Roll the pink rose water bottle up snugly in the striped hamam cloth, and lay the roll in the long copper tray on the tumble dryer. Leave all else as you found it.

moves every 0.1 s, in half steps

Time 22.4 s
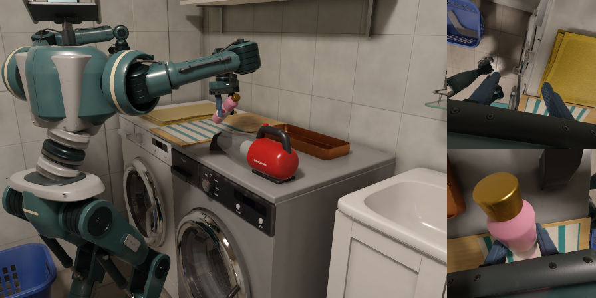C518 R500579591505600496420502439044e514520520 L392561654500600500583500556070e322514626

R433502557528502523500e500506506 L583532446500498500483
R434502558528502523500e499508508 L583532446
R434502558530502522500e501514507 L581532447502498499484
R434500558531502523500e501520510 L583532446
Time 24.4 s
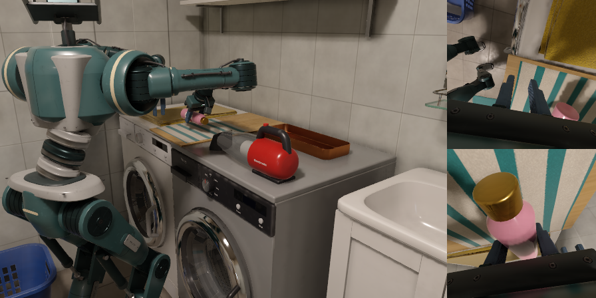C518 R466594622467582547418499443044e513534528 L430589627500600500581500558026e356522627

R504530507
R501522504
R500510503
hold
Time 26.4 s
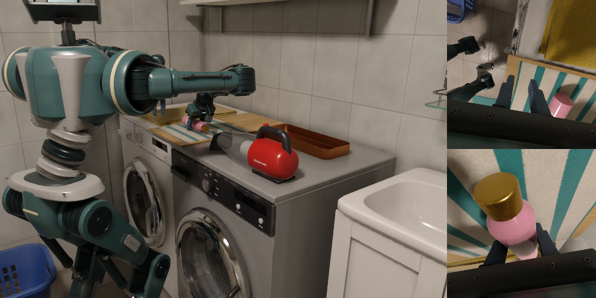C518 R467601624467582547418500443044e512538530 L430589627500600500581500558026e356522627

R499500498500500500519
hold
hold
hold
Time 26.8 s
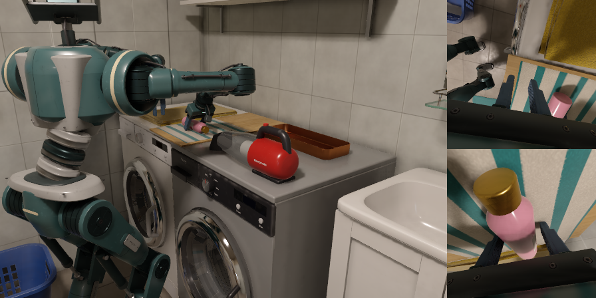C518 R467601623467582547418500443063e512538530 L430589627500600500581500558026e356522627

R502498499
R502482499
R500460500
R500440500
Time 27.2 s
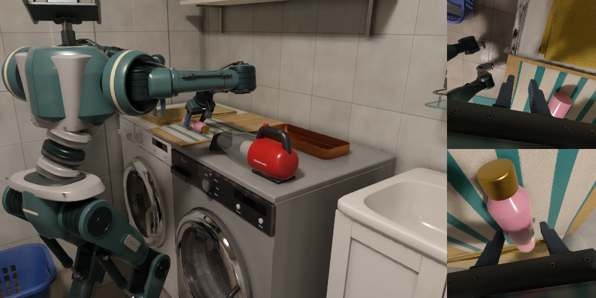C518 R467595623467582547418500443063e513536530 L430589627500600500581500558026e356522627

R499432496499500498494
R500444476492500494500
R499466453484500488491
R499490432477500483500
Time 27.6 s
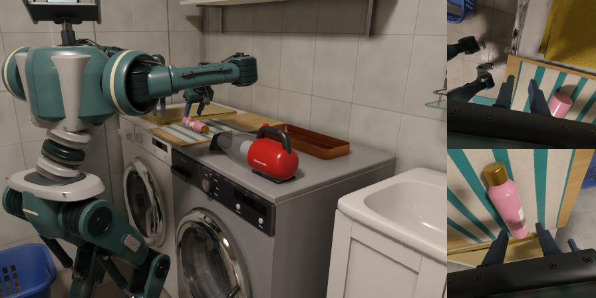C518 R466585616472587540418500443049e513530527 L430589627500600500581500558026e356522627

R498506422474500480492
R500510415472500480500e499472490
R498508413470500478492e498470494
R498508413470500478500e496476498
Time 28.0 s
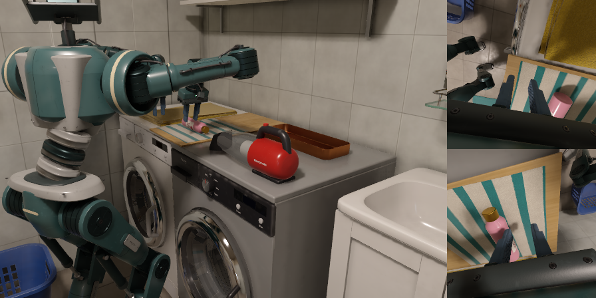C518 R466587598487597521418501443033e513524524 L430589627500600500581500558026e356522627

R498510416470500478493e497480500 L500502500
R499518423472500480500e495484507 L503514503
R498526435474500483500 L505530506
R500540457484500490500 L507540508500502500500
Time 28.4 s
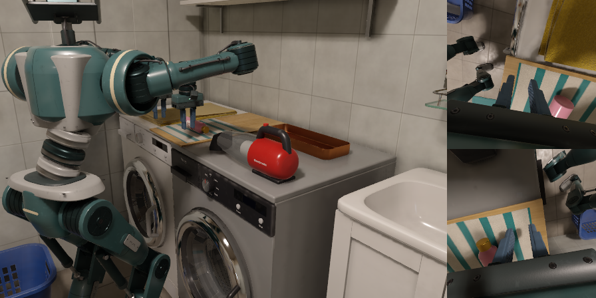C518 R465591583500600502418501443026e513521525 L431593628500600500582500558026e356524628

R500550479 L507542508
R499550490 L507538508500502500500
R499538498 L505530506
R500522500 L503516503
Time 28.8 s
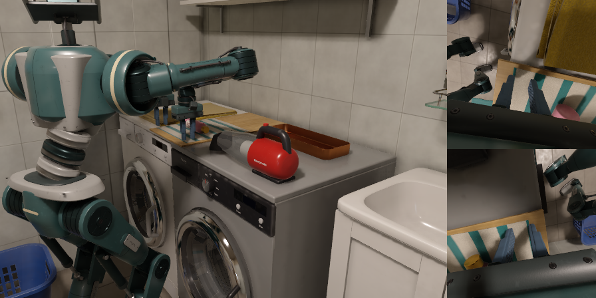C518 R465600581500600500418500443026e513525527 L432600629499600500582500557026e358529628

hold
L500500500
hold
L500502500
R500504500 L500504500
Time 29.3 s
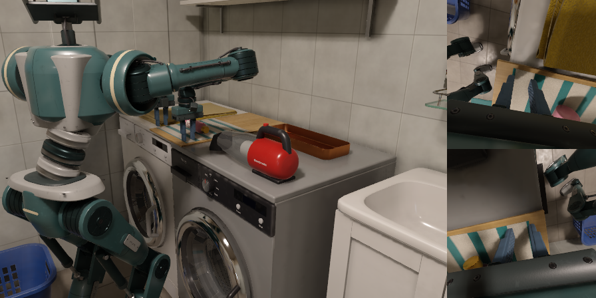C518 R465601581500600501418500443026e513525527 L432601630500600500582500557026e359529628

R500508500 L500508500
R500512500 L500512500
R498512501 L500514500
R500512500 L500512500
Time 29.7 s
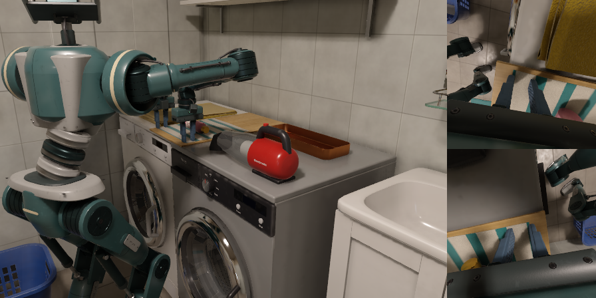C518 R465602581500600501418501443026e513526527 L432603629500600500582500557026e359530628

R500514500 L500512500
R500512500 L500512500
R500508500
L500510500
R500506500500500500490 L501508502500500500490
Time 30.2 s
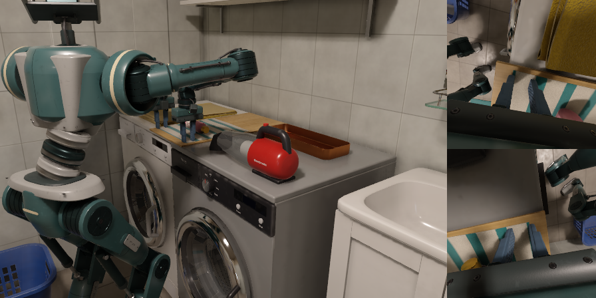C518 R465602581500600501418501443026e513526527 L432603629500600500582500557024e359531628

R503506503 L503508503
R507506505500500500490 L507506505500500500490
R508506506497500500491 L508506506
R511506506497500500492 L508506506498500501495
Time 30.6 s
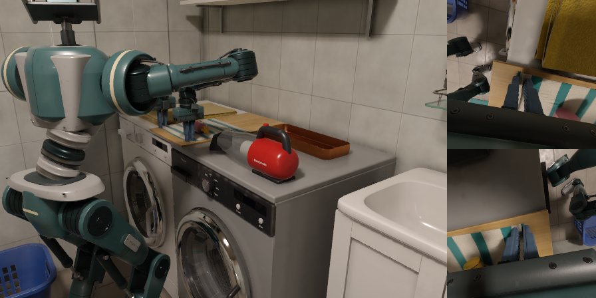C518 R466602582501600501418501443008e513526527 L433603630500600500582500557010e360531627

R510506505500500500500 L509506508500500500495
R510506505500502500495 L508508506
hold
R503506503500500500500
hold
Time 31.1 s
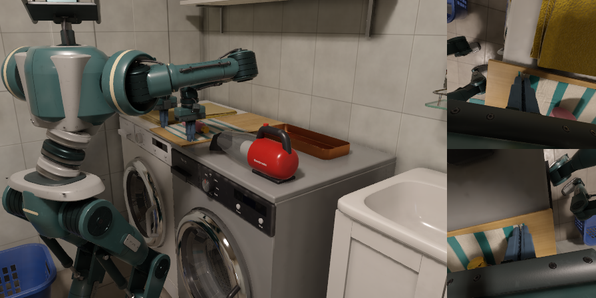C518 R467602583500600501417501444002e513526527 L435603631500600500582500557002e361531627

R503506500
hold
hold
R504486502499500498500 L503486503
R508464506500500497500 L508464506502502499500
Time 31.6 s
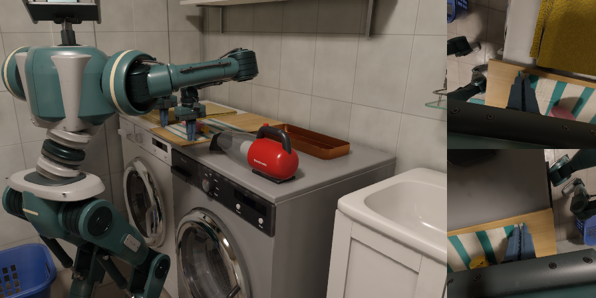C518 R468600583501600501418501443002e513526527 L435601632500600500582500557002e361531627

R516448512503500495500 L518446511503502495500
R526446517505500493500 L526444514505500490500
R538454528506500489500 L538454525506500489500
R550466536509500486500 L549464534509500486500
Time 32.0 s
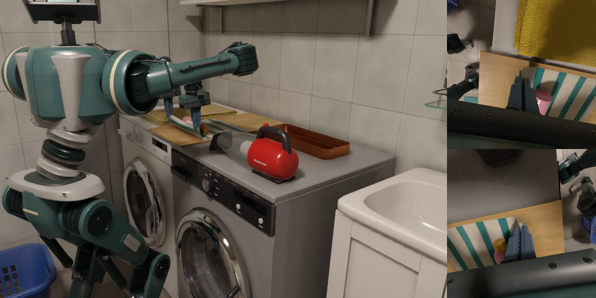C518 R475589588507600505418509444002e513521525 L442590636507600504582492556002e363527626

R556478539511500485500 L556478539511500485500
R558486542512500484500 L558486542512500484500e532498488
R558498542511500482500 L558498542512500484500e533502487
R556508539510500484500e497498508 L556508539511500485500
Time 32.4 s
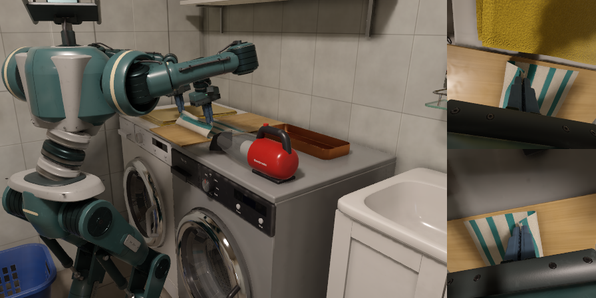C518 R487587596519597512420523445002e513521525 L454588644518598513581478555002e369527623

R543518531508500488500e498500507 L543518531508500488500
R531524523 L531524523
R519530515 L522530516
R516532512503500500510 L518532511502500499504
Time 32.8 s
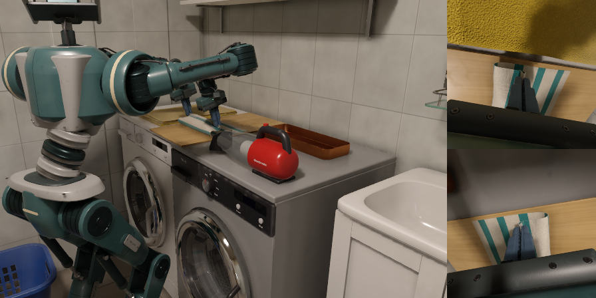C518 R493593601523596515421527445002e512522527 L461594649522596515579473554002e376531621

R514532509502500499504 L514532509
R511526506500500500512 L509526508500500500515
R507516505 L508516506
R507506505 L507506505
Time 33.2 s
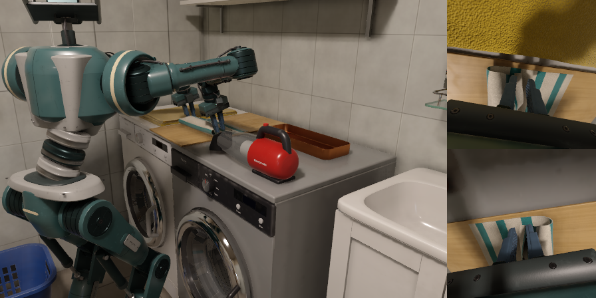C518 R496597602523596515421527445018e512525528 L463598650522596515579473555018e379535619

hold
R502496499 L501496502
R508480493503500497500 L495480510
R515460490506500492510 L492462518500500500509
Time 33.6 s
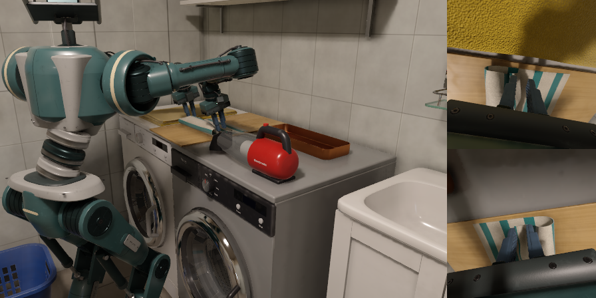C518 R497595602524596516421529446019e513524527 L463596652522596515579473555018e380535618

R514450498509500486500 L482452522
R511450509513500481520 L472456519500500500524
R506454522517500477500 L461464519
R502456530517500474523 L454468517500500500523
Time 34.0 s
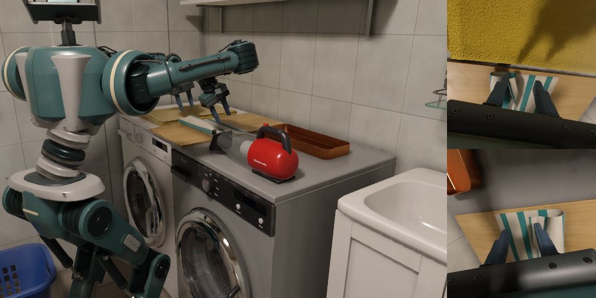C518 R499584604538589526427546450048e513520525 L456587656522596515579473554047e374530621

R497460532519500473500e483476529 L449470515
R491464535520500472520 L449470515500500500523e446474518
R484470536522500470500 L448470514
R476472540522500470515 L451470514500500500517
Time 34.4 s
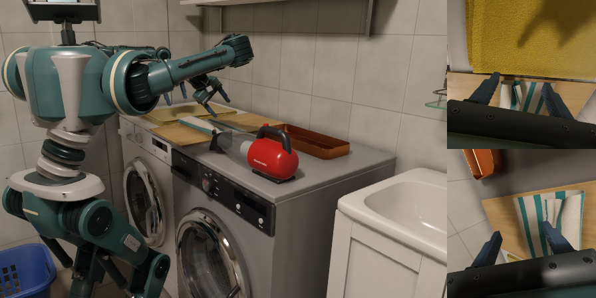C518 R497576612556574538439567458076e509516531 L445580660522596516579473554079e363525626

R468478539520500469500 L458478513
R463482540522500467515 L468482509
R461482540523500469500 L483490505
R459482539522500470515
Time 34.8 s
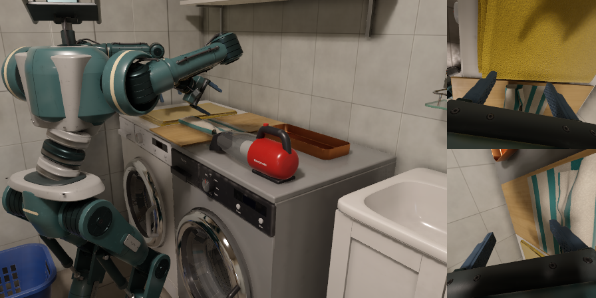C518 R489572621570552548457586471100e501515545 L439577661523596516579473554085e356523628

R459482539520500469500
R461486537522500470505
R473500524514500480500
R485512513508500491500
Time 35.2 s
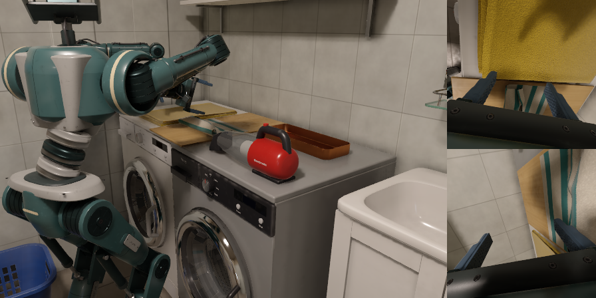C518 R482571627578532553474595482110e491517557 L439577662522596516579473554085e356523628

R495512504
R498506501
R500500500500500500500
hold
R499502498
R492508494
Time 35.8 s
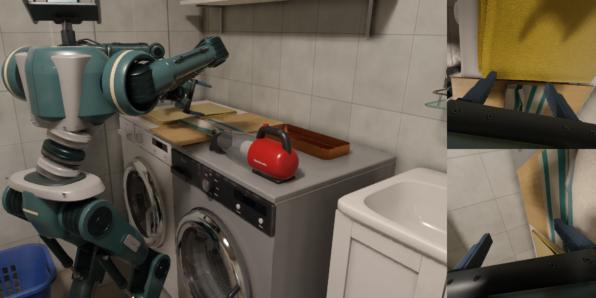C518 R481572628578531554474595483110e490518558 L439577662522596516579473554085e356523628

R484514488
R486520491
R495524497
R500516500
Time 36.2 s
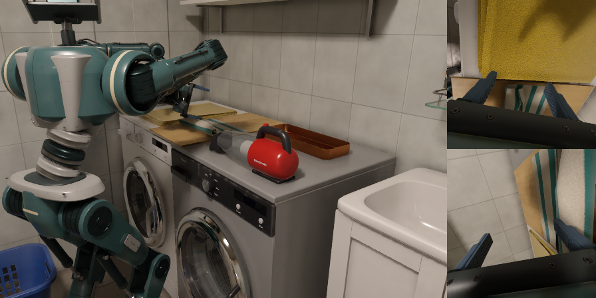C518 R479575626579530554474595483109e489520560 L439577661522596516579473554085e356523628

R499510498
R499510498497500500500
hold
R504510502
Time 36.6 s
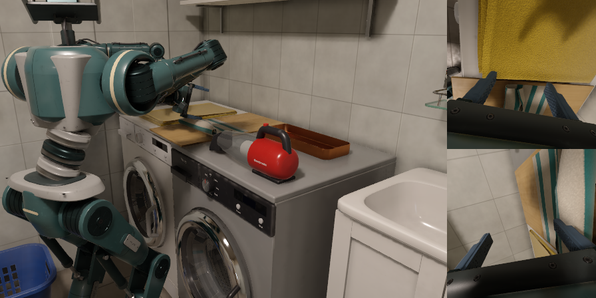C518 R479575626579530554475595483109e489521560 L439577661522596516579473554085e356523628

R518514511
R534518523
R548520533
R556522539e508502493
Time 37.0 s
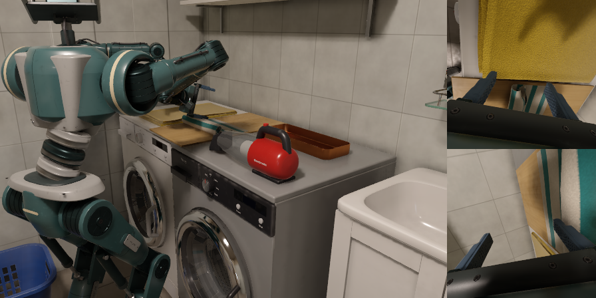C518 R485576630579529553476596484108e490521559 L439577661523596516579473554085e356523628

R558524539e509508495
R558526539e510512494
R560528541
R560526541498500501500
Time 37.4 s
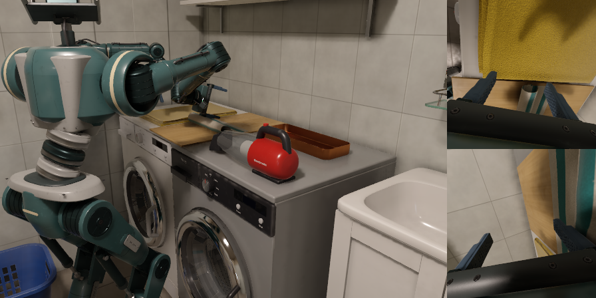C518 R499578640579531553475595483108e492522558 L439577661523596516579473554085e356524628

R557528540
R557528540
R557528540
R554526537
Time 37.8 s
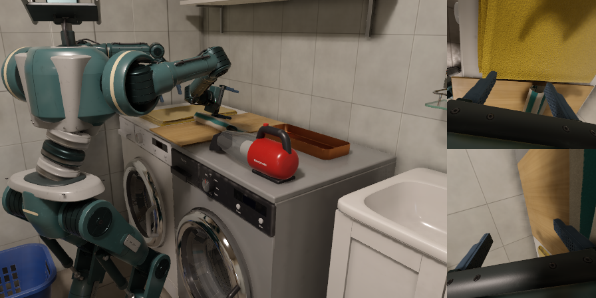C518 R510581647579532553474595482108e492526558 L439577661522596516579473554085e356523628

R543524531
R531522523
R516518512502498499500
R505512503
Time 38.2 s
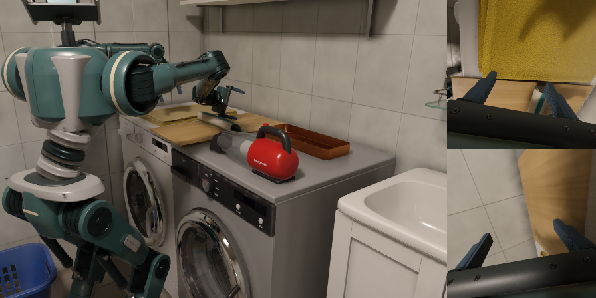C518 R517582653578533553473594482108e491529559 L439577661522596516579473554085e356523627

R499492498
R492472494
R470460478
R446462460
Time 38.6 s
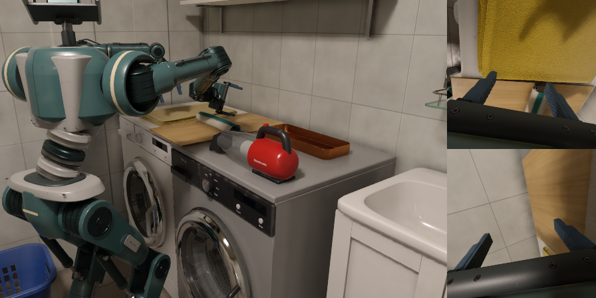C518 R512577649578532554474595482110e492526558 L439577662522596515579473554085e356523627

R432472450e502462490
R434478452
R446484463
R463490474
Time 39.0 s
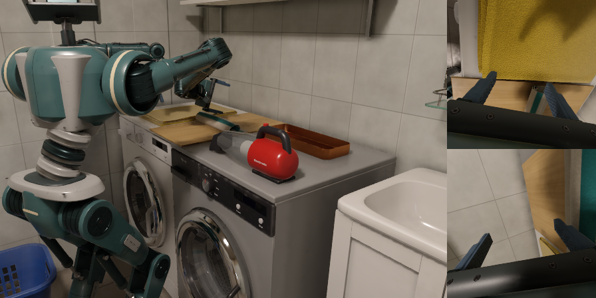C518 R500573640578531554474595483110e493519556 L439577661522596516579473554085e356523627

R484496488
R495498497
hold
R500500500
R499502498
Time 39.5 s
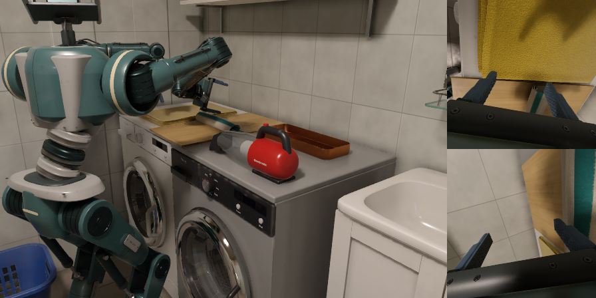C518 R498572639578531554474595483110e493518556 L439577661522596516579473554085e356523627

R491508492
R484516488
R488522492
R495524497
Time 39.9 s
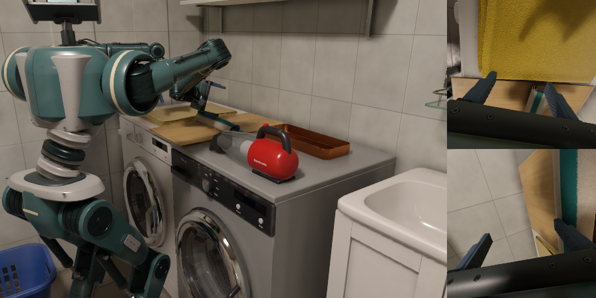C518 R496575638578531554474595483109e492520557 L439577661522596516579473554085e356523628

R500516500
hold
hold
hold
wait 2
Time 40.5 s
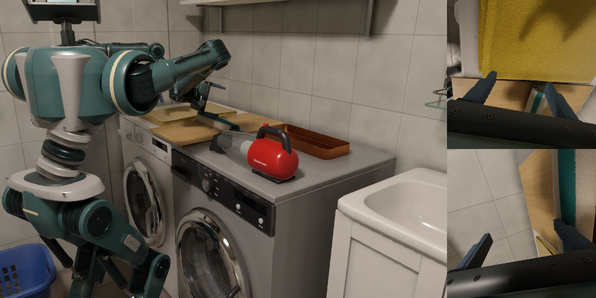C518 R496575638579530554475595484108e492521557 L439577661522596516579473554085e356523628

R518516511
R538518525
R553522536
R560524541
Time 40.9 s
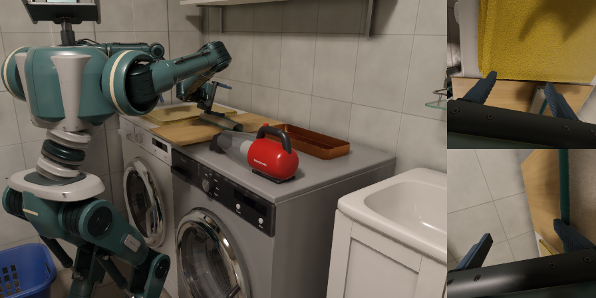C518 R504576644579530554475595484108e492522557 L439577661522596516579473554085e356523628

R561526542
R561528542
R560532541
R561534542
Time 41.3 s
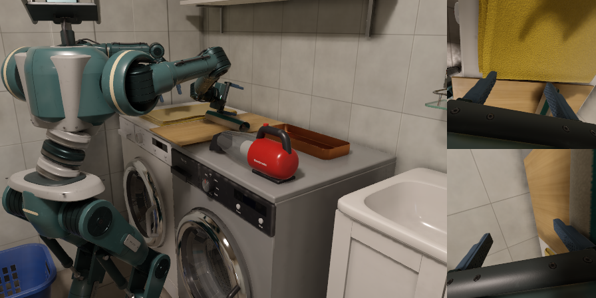C518 R517578652579531553474595483108e492526559 L439577661523596516579473554085e356523628

R558532542
R557530540
R548526533
R532524525
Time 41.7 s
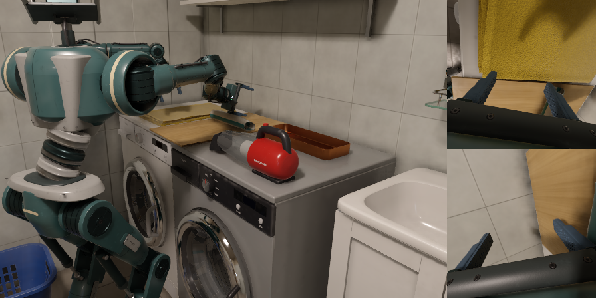C518 R528580660579532553474595482108e489533562 L439577661522596516579473554085e356523627

R516518512
R504512505
R500492500
R499470498
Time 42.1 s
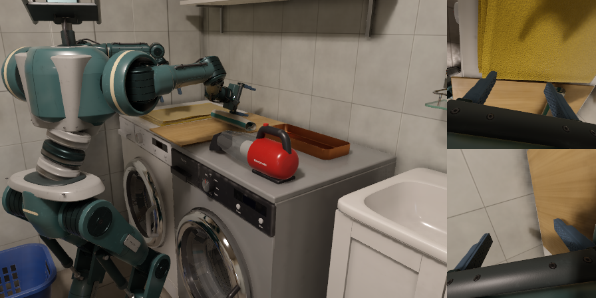C518 R530580661578532553473595482110e488534562 L439577662522596516579473554085e356523627

R495458497498500501500
R488462492495500507493e506462492
R482480486488500516500
R478496482481500524494
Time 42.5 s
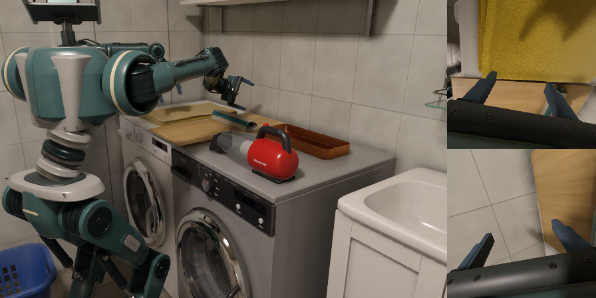C518 R527574659575542551466591476099e490527560 L439577662522596515579473554085e356523627

R473506481480500531500
R469510480480500531494
R467510478478500530500
R466510477478500530495
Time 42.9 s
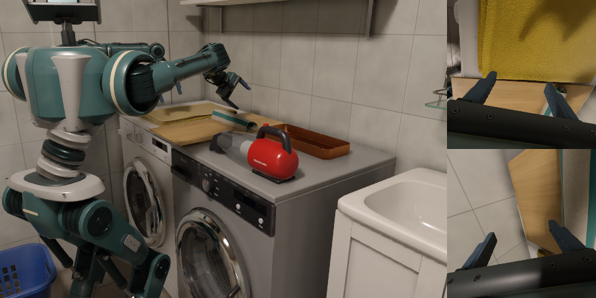C518 R520575654563565543447576463088e492523558 L439577661522596516579473554085e356523627

R466512477478500530500
R466514477478500530496
R466518477477500531500
R466522477478500533497
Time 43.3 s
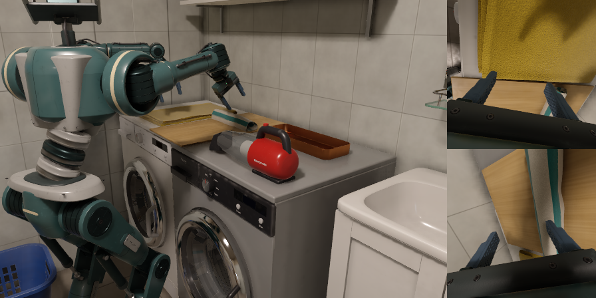C518 R513579649546584531431555453080e492523558 L439577661522596516579473554085e356523627

R466526477480500531500
R466528477480500528497
R467524478481500527500
R470520481483500523500
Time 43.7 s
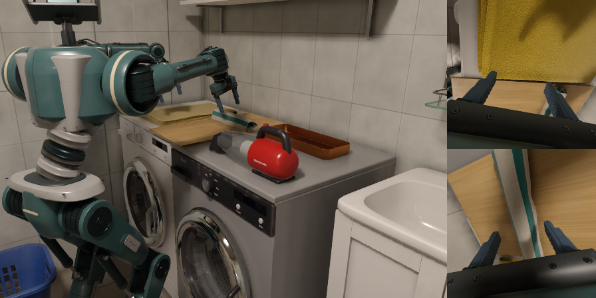C518 R506584645526595518422532447077e491526560 L439577662522596516579473554085e356523627

R485512489491500514500
R495504497
hold
hold
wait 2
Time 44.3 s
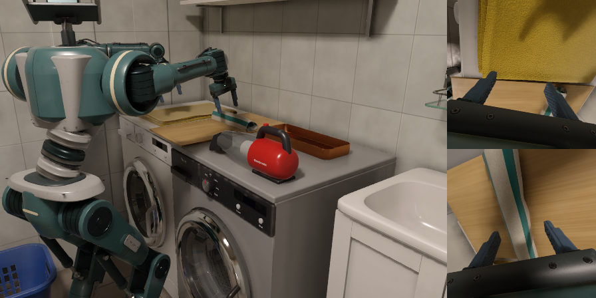C518 R504585644523596515421527446077e490527560 L439577662522596516579473554085e356523627

R512512508500500500496
R520526514500500500493
R520534514
R515530511500500500496
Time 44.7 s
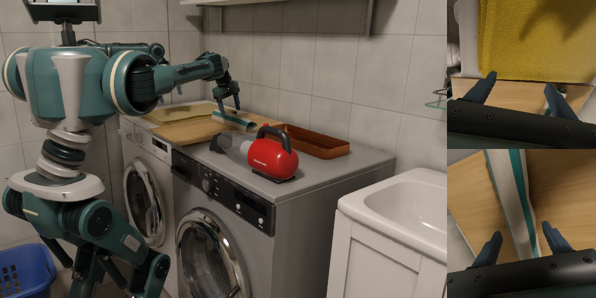C518 R508590646523596515420527446067e487531563 L439577662522596516579473554085e356523627

R511532509
R509532508500500500497
R508530506
R507526505
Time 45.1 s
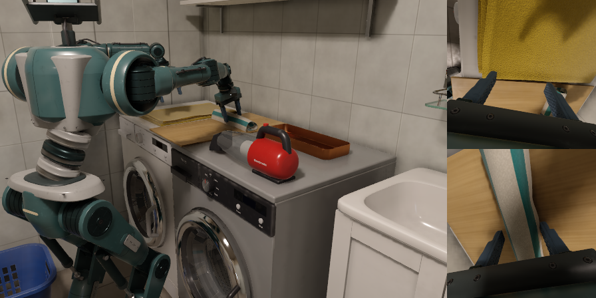C518 R510597647522596515420527446063e484535566 L439577662522596516579473554085e356523627

R503516503
hold
hold
R500500500500500500480
hold
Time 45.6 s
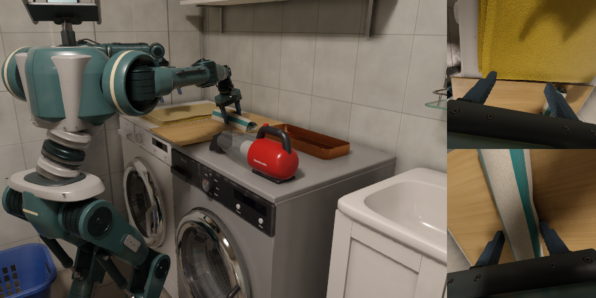C518 R510598648522596515420527446059e483537566 L439577661522596516579473554085e356523627

hold
hold
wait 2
R502500499500500500496
R500488500
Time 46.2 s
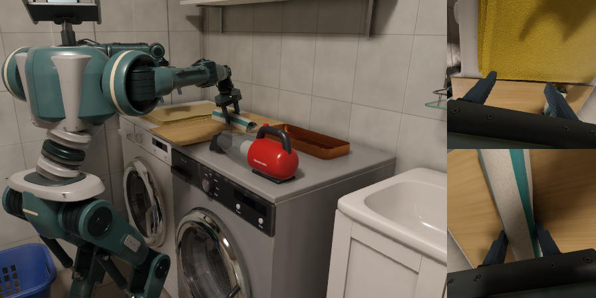C518 R510598648522596515421527446047e483537566 L439577661522596516579473554085e356523627

R500466500
R502440499
R506418495
R518422478
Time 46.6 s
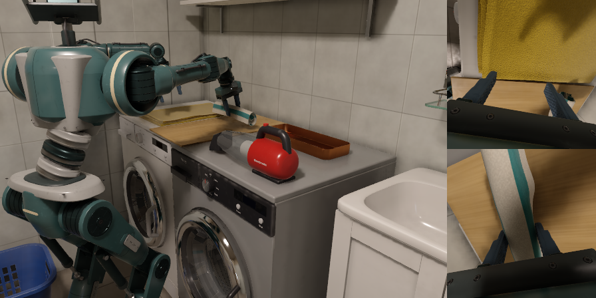C518 R511587647522596515420527446047e484531565 L439577662522596515579473554085e356523627

R540442457502500499500
R561468439
R573486428502500499500
R574494427500500497500
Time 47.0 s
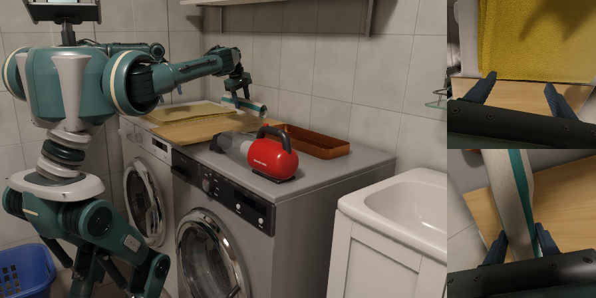C518 R522579635523596516421528446047e498525552 L440577661522596515579473554085e356523627

R574498424500500497500
R573498425502500499500e549492425
R574498424502502499500e542492426
R574498424
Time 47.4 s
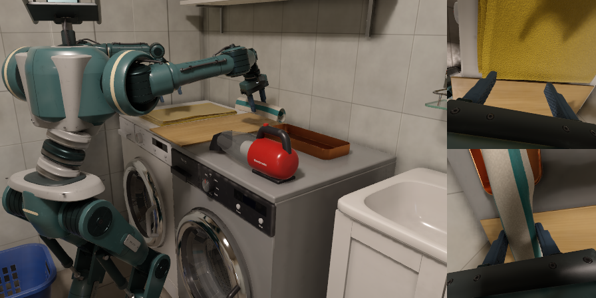C518 R538579618525595517421530446047e509524536 L439577662522596515579473554085e356523628

R573498425502500499500
R576498425500500497500
R574498424500500497500
R573496425502500499500
